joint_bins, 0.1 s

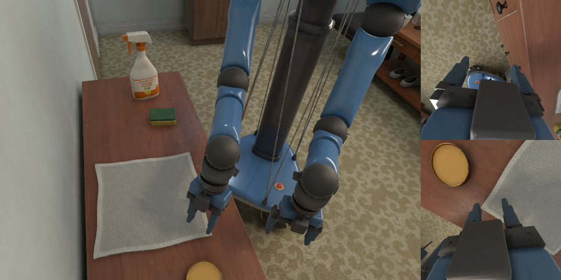R joints -19 55 48 -7 -86 22, 752 -13 56, 31 -2 -95, -6 -100 0, 48. L joints -2 40 77 0 -112 13, 657 200 38, 7 0 -100, 20 -98 2, 94. Torso joints 544. Camera 1071 121 737, -63 -26 -73, -46 89 8

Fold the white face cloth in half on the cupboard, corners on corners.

128 127 125 128 133 128 131 128 128 128 128 128 128 255 128
